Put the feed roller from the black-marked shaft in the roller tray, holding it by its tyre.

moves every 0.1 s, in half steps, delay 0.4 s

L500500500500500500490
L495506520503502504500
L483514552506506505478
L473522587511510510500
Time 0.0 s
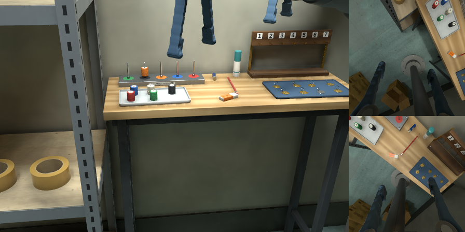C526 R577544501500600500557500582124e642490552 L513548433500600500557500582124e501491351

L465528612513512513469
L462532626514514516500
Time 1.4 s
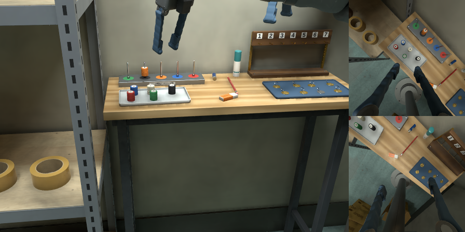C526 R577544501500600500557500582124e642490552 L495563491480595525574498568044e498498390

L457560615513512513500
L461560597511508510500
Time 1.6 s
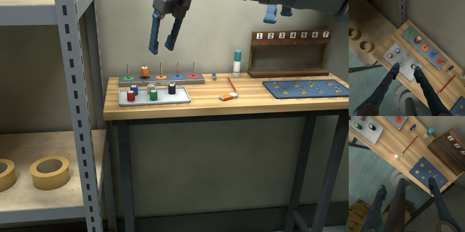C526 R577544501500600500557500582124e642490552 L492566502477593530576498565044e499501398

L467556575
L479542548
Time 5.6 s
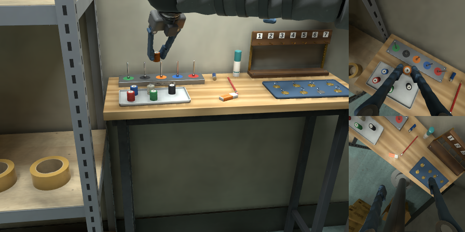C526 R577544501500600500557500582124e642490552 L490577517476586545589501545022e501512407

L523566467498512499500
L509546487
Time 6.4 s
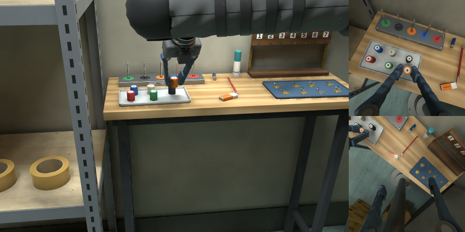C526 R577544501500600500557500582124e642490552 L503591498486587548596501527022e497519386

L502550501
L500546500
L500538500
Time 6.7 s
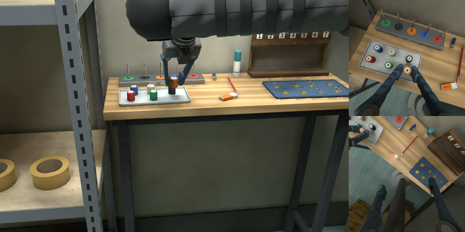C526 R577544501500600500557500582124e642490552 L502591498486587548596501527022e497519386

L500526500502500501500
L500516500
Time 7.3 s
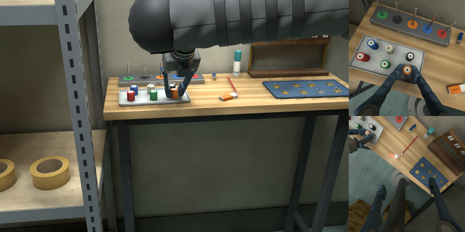C526 R577544501500600500557500582124e642490552 L503600498487587549597500526022e497524386

hold
hold
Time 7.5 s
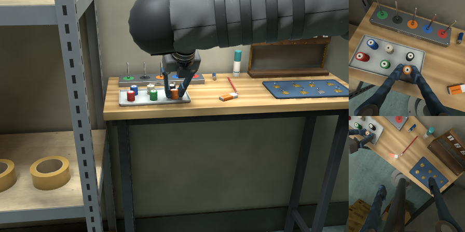C526 R577544501500600500557500582124e642490552 L503601498487586549597500526022e497525386

hold
hold
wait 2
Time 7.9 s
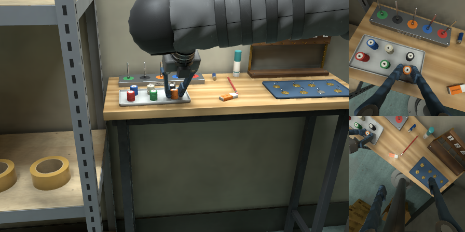C526 R577544501500600500557500582124e642490552 L503601498487586549597500526022e497525386

hold
L500484500
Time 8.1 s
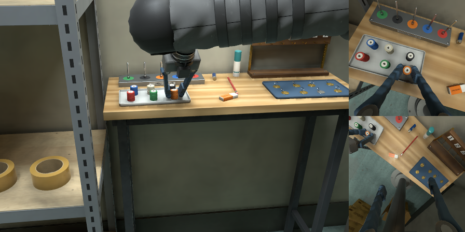C526 R577544501500600500557500582124e642490552 L503601498487587549597500526031e497525386

L500458500
L500424500
L500394500
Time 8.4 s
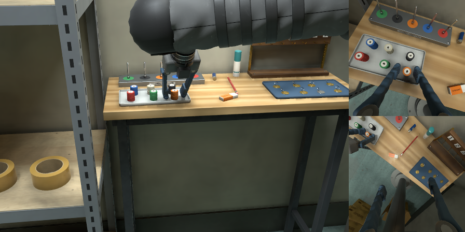C526 R577544501500600500557500582124e642490552 L503601498487587548597500526039e497525386

L500380500
L499380502
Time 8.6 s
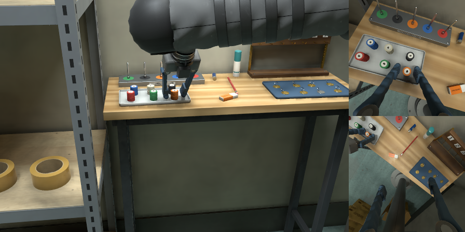C526 R577544501500600500557500582124e642490552 L503600498487587548597500526039e497525386

L500406500
L500444500
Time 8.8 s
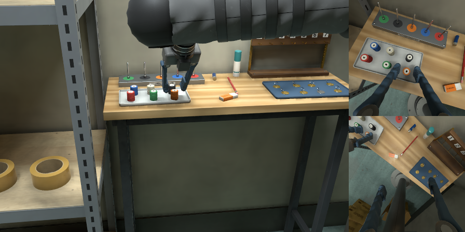C526 R577544501500600500557500582124e642490552 L503593498487586549597500526039e497522386

hold
hold
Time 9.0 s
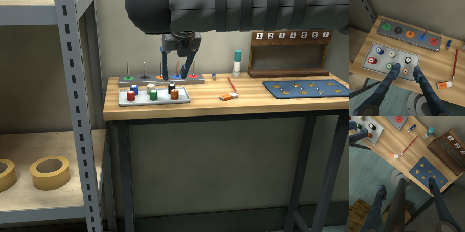C526 R577544501500600500557500582124e642490552 L503583498487586549597500526039e496516385

hold
hold
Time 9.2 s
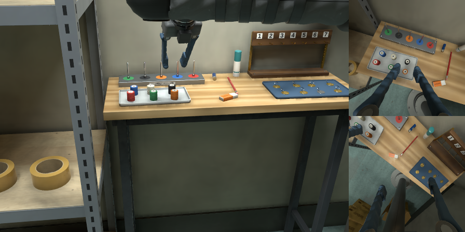C526 R577544501500600500557500582124e642490552 L503575498487586549597500526039e496511385

hold
L500500500
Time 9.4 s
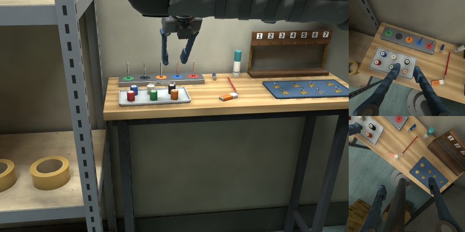C526 R577544501500600500557500582124e642490552 L503574498487587548597500526039e496510384

hold
hold
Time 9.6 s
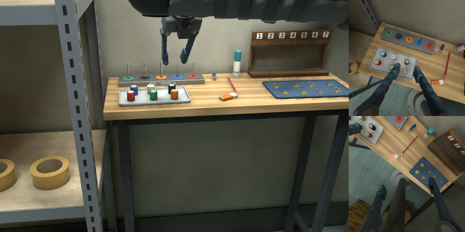C526 R577544501500600500557500582124e642490552 L503574498487587548597500526039e496510384

hold
hold
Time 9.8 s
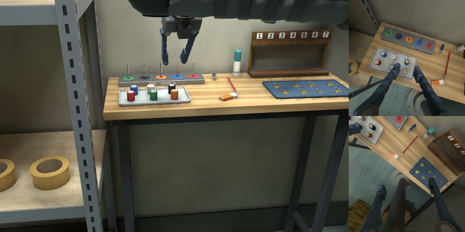C526 R577544501500600500557500582124e642490552 L503574498487587548597500526039e496510384

hold
hold
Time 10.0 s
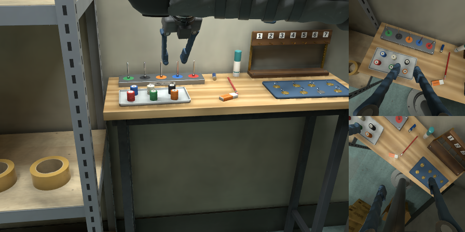C526 R577544501500600500557500582124e642490552 L503574498487587548597500526039e496510384

hold
hold
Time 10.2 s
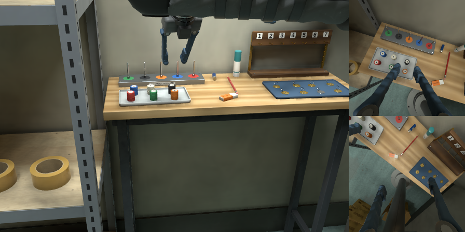C526 R577544501500600500557500582124e642490552 L503574498487587548597500526039e496510384

done
